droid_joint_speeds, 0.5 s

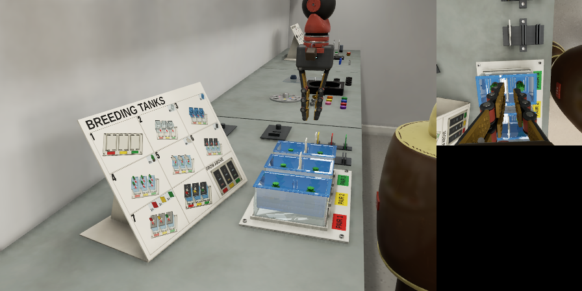R joints 13 -12 37 118 1 38 77, 390 -79 185, -1 1 -100, -100 1 1, 16. Torso joints 277. Base. Camera 315 1013 479, 28 -90 -34, -95 -30 -1

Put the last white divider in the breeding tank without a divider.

[0.56, 0.24, 0.07, -0.18, 0.03, -0.13, -0.58, 0.88, 0.000, 0.000, 0.000, 0.000]
